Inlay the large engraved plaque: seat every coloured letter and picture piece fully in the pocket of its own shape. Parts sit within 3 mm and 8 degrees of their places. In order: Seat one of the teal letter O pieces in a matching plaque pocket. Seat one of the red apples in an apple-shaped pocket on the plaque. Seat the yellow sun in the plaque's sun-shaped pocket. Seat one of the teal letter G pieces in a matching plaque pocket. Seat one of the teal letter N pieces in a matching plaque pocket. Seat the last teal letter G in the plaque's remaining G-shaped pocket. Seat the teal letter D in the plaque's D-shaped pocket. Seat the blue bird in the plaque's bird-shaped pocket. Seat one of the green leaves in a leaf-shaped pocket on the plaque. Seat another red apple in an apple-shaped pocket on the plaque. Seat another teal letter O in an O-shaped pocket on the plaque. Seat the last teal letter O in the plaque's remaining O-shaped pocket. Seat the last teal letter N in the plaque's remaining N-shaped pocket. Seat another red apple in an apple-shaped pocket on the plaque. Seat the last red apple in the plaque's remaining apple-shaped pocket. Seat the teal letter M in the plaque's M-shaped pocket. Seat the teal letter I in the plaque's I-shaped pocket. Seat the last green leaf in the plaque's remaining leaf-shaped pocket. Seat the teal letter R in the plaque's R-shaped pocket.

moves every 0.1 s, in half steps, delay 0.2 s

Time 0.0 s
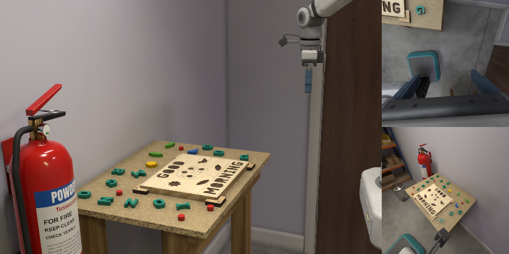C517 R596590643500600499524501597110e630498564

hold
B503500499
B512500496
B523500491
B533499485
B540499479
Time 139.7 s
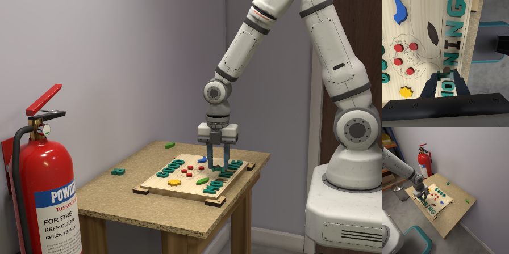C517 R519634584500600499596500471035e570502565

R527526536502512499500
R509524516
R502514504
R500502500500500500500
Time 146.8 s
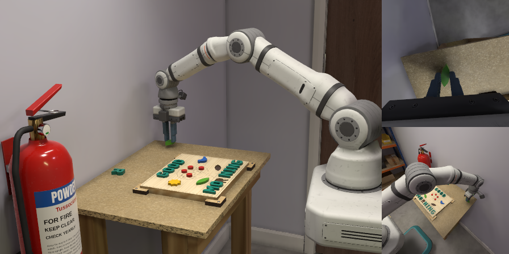C517 R480639672500600500586499450018e542546612

R555480406500474500500
R558496401498472501500
R558498401497472499500
R558498401499472498500
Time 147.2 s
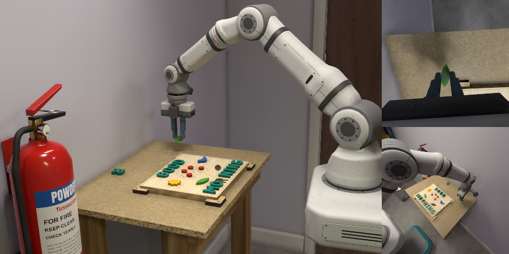C517 R489634656500600500593500463018e548532604

R556498402499472498500
R558498401499472498500
R558498401498472501500
R558500401498472501500
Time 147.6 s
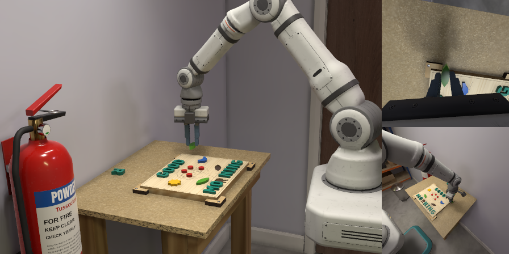C517 R502634633500600500599500485018e557516590

R556500402499472498500
R554504407499474498500
R549510416499476498500
R536520441498484501500
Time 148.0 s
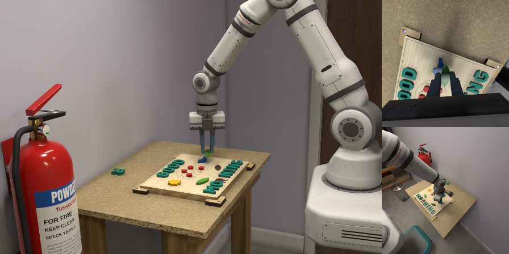C517 R512634615500600500600500503018e563509581

R518526471498492501500
R505520491
R501508497
hold
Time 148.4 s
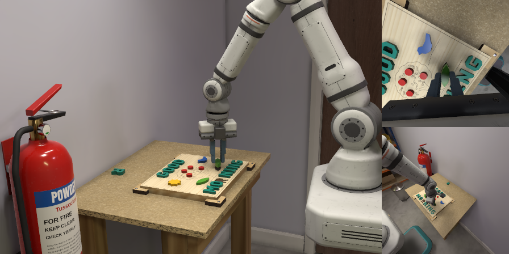C517 R518639605500600500599500513018e566506576

hold
hold
R500502500
R500504500
R500508500
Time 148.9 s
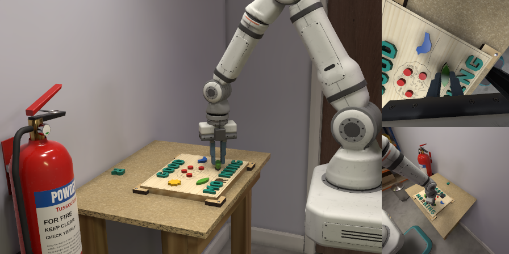C517 R518639605500600499599500513018e566506576

R500510500
R500508500
hold
R500500500
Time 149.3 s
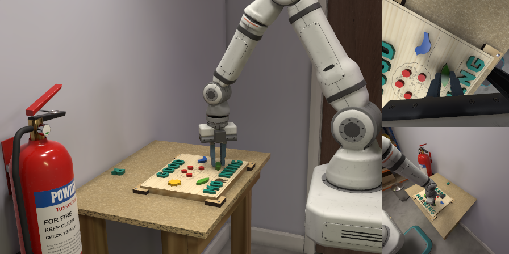C517 R518641605500600499599500513018e564507577

hold
hold
R500502500
R501506502
R499506503
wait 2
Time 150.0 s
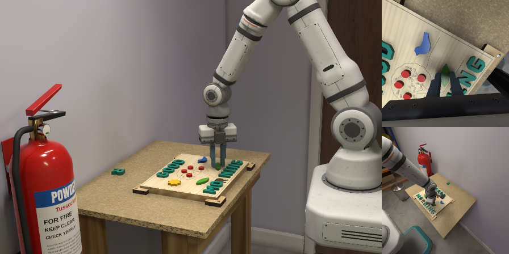C517 R518642605500600499599500513018e564508578

R500500500
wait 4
R500500500500500500510
R500500500500500500507
hold
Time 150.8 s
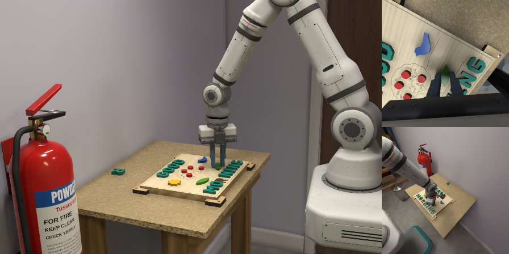C517 R518642605500600500599500513018e564508578

hold
R500492500
R500478500
R483466501500492500500
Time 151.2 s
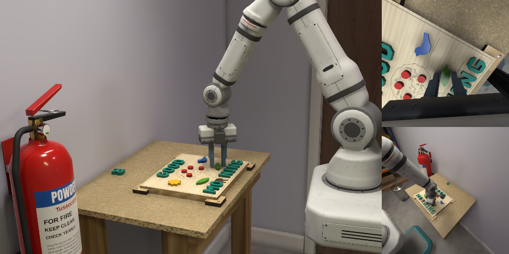C517 R518642605500600499599500513025e564507577

R451460504500478500500
R420468506500464500500
R399484509500456500500
R390496508500452500500
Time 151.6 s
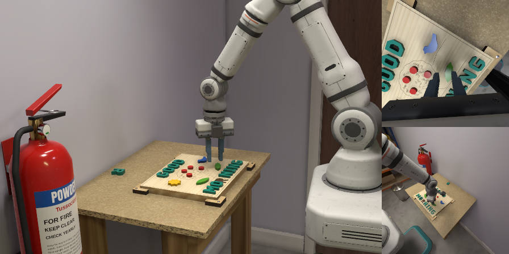C517 R512635606500600500597500523025e564507576

R388502507500450500500
R388502509500450500500
R388500509500450500500
R388500509501452502500
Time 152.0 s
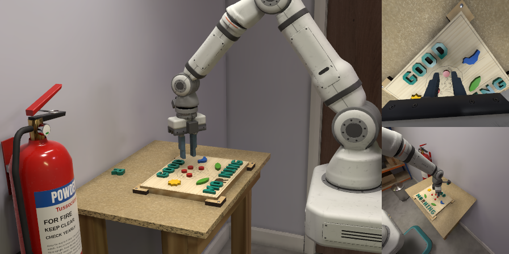C517 R492633607500600499586500551025e554513577

R388500507501452502500
R388502509500450500500
R387502510500450500500
R391506510501454502500
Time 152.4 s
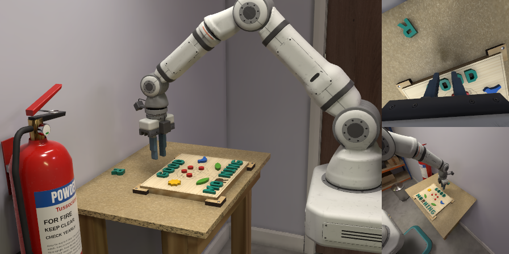C517 R466633609501600500560500580025e536528580

R401510508501456502500
R424516505501466502500
R451524504501478502500
R477520503
